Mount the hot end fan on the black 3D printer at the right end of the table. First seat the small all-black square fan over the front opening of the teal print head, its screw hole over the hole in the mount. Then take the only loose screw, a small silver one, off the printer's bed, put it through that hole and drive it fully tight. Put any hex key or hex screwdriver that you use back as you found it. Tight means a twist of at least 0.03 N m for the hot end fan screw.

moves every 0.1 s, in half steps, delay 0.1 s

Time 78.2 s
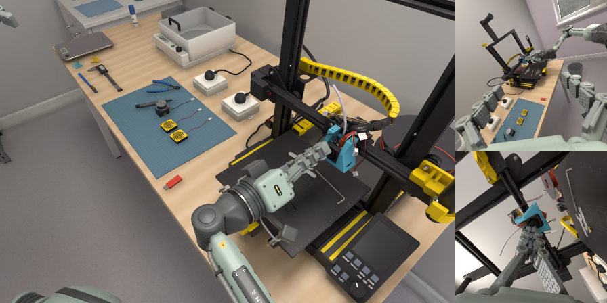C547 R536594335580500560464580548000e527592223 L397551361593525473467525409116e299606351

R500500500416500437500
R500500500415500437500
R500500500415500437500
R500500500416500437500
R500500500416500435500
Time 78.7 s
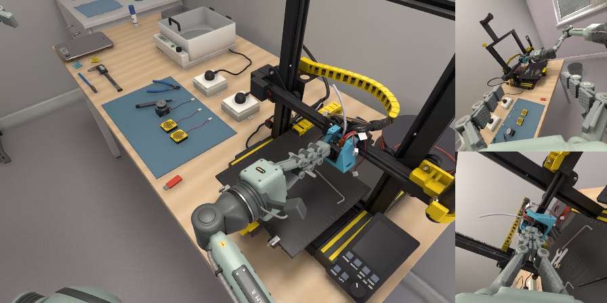C547 R536594335580500560521594472000e527593223 L397551361593525473467525409116e299606351

R500500500414500435500
R500500500415500437500
R500500500415500437500
R500500500416500437500
R500500500416500437500
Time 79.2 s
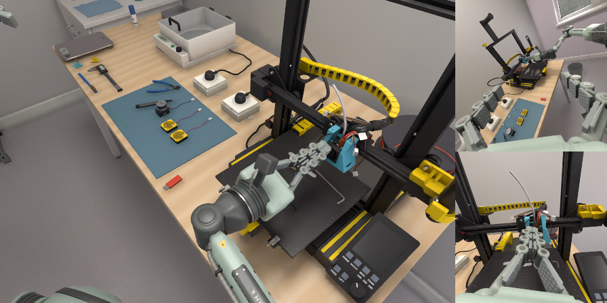C547 R536594335580500560559520421000e527593223 L397551361593525473467525409116e299606351

R500500500415500437500
R500500500415500437500
R500500500417498439500
R500500500433498450500
R498500501453500465500
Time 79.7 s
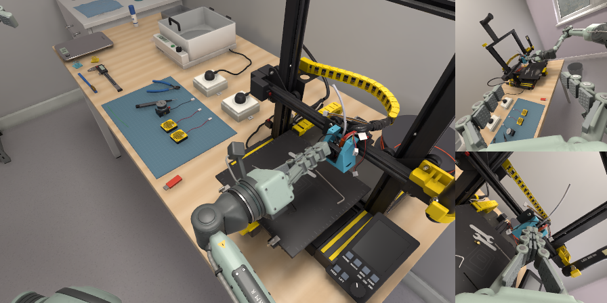C547 R536594335580500560542429444000e527592223 L397551361593525473467525409116e299606351

R498500501475500481500
R500500500
hold
R500500500500500500500
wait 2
R503500503
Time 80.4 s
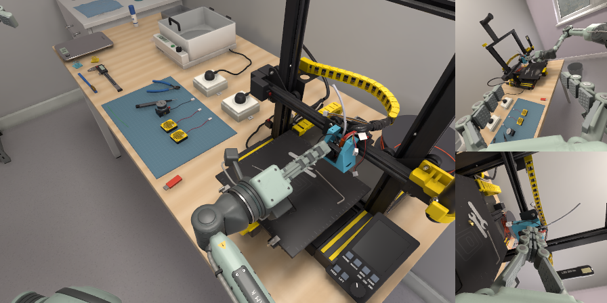C547 R536594335580500560529412462000e527592223 L397551361593525473467525409116e299606351

R506500506
R509500508
R510500505503500503500
R510500505523500518500
R510500505547502535500
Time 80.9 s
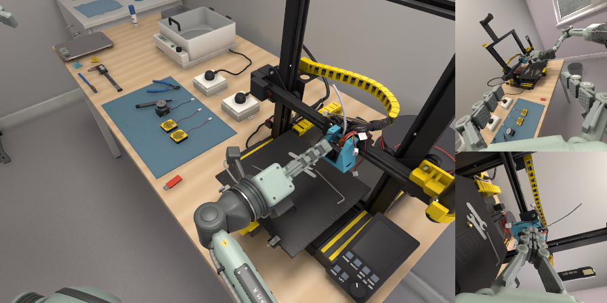C547 R536594336580500561531414459000e527593223 L397551361593525473467525409116e299606351

R510500505569502549500
R510500505582500560500
R511500507589500566500
R511500507589500568500
R511502507589500568500
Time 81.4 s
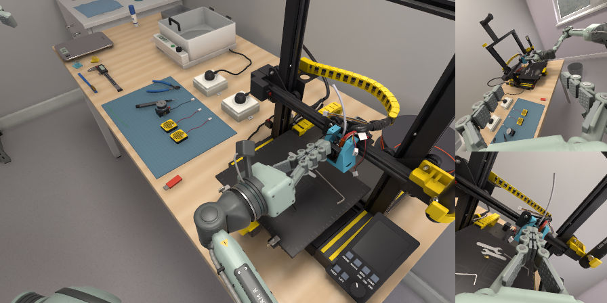C547 R536594336580500560558473423000e527593224 L397551361593525473467525409116e299606351

R511502507589500568500
R511502507589500566500
R513502506589502566500
R513502508586502565500
R516502510579500561500
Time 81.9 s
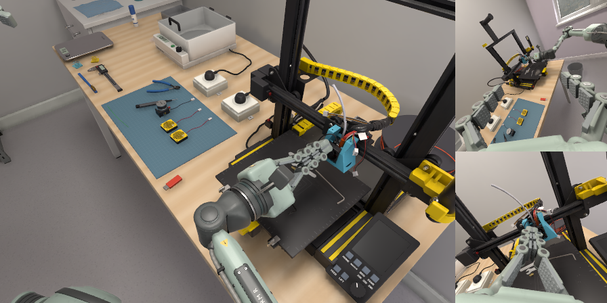C547 R536594336580500560543570443000e527594224 L397551361593525473467525409116e299606351

R518502511570500553500
R521502512563500545500
R521502514553502540500
R523502513545502534500
R523504513539500529500
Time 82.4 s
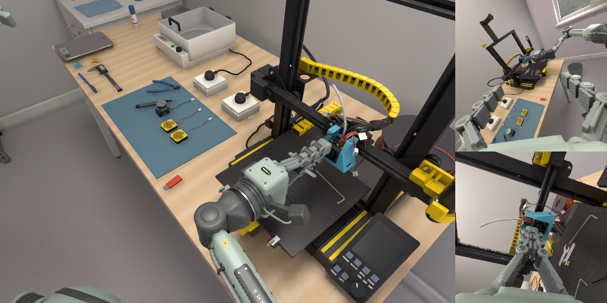C547 R536594336580500560501600499000e527594224 L397551360593525473467525409116e299606351

R523504513536500526500
R523504513531500524500
R523504513525502519500
R523504513514502512500
hold
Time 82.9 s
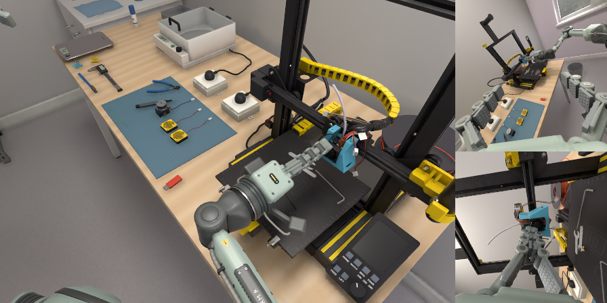C547 R536594336580500560478593529000e527594224 L397551360593525473467525409116e299606351

R523504513503500501500
hold
hold
R523504513514502512500
R524506515531502524500
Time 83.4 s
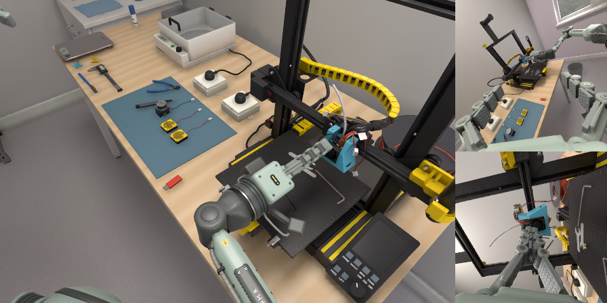C547 R537594336580500560476592532000e527594223 L397551360593525473467525409116e299606351

R524506515547500533500
R526508515555500541500
R526508517559500546500
R526508517557500547500
R527508519551500540500
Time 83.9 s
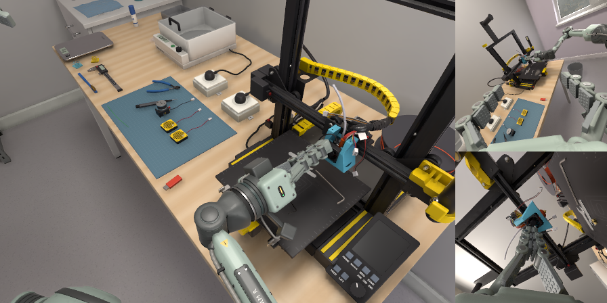C547 R537594336580499560451558565000e527595224 L397551360593525473467525409116e299606351

R527508519545500536500
R529508518540502531500
R528508516531502524500
R528508516517500513500
R528508516506500506500
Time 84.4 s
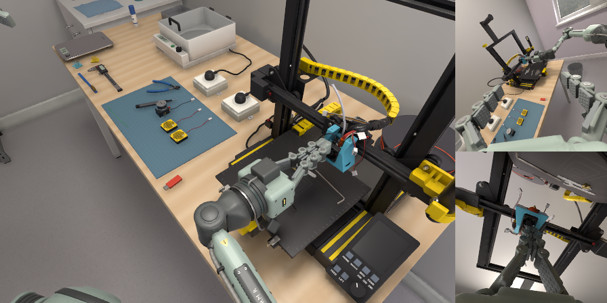C547 R536594336580500560440512579000e527596224 L397551360593525473467525409116e299606351

hold
hold
R518506511
R508504504
R499504498
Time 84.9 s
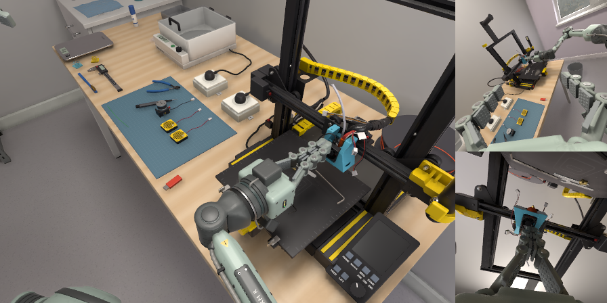C547 R536594336580500560440508579000e526595223 L397551361593525473467525409116e299606351

R491502492500500500540
R479498486500500500540
R472494484500500500540
R472490486500500500540
R474488490500500500540
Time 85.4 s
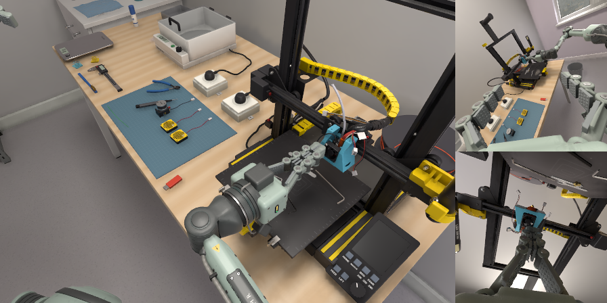C547 R533594334580500560440508580000e526594223 L397551361593525473467525409116e299606351

R472484497500500500540e501522523
R472480503500500500535e502534531
R473476507
R474478511
R480482511
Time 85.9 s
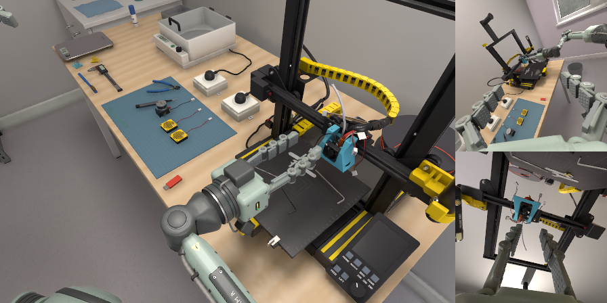C547 R525589333580500560440508579040e527601229 L397551361593525473467525409116e299606351

R488488508
R495492504
hold
hold
hold
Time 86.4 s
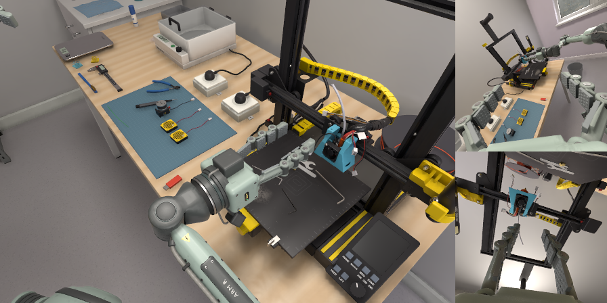C547 R522586335580500560440508579050e527607235 L397551361593525473467525409116e299606351

hold
hold
hold
hold
hold
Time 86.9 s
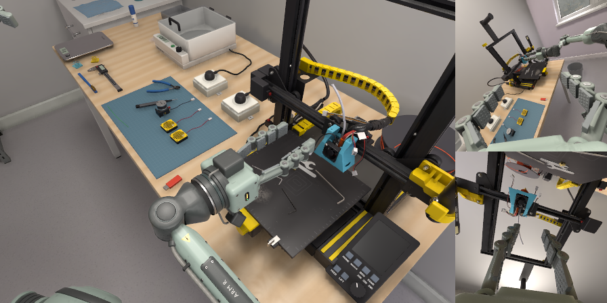C547 R522586335580500560440508579050e527607235 L397551361593525473467525409116e299606351

hold
hold
hold
hold
hold
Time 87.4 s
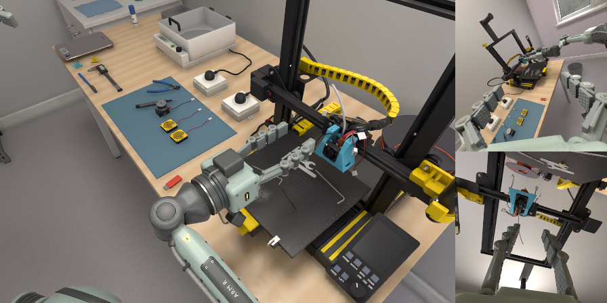C547 R522586335580500560440508579050e527607235 L397551361593525473467525409116e299606351

done
